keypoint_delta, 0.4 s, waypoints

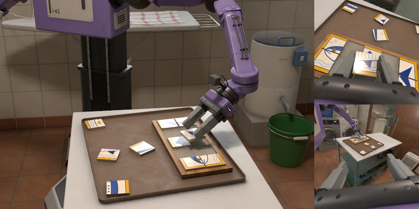R -585 338 1476, 80 23 -56, -47 -34 -81, 94. L 107 577 1077, -72 61 -34, -43 0 90, 54. Camera 643, 0 42 91, 100 -1 0

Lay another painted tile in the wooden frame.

R500500500500500500500500500 L523505497504502531475503538
